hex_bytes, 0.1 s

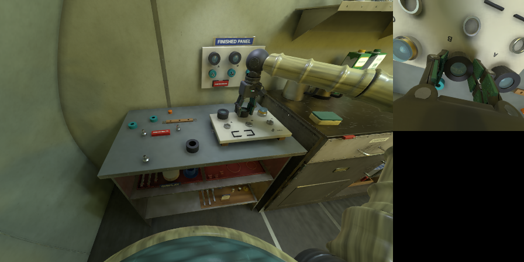R 245 356 587, 0 100 0, -99 0 -17, 54. Base. Head -8 40. Camera 437, 0 64 76, 100 0 0

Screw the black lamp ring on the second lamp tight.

8008008007FE7FEA898CE800800800800800
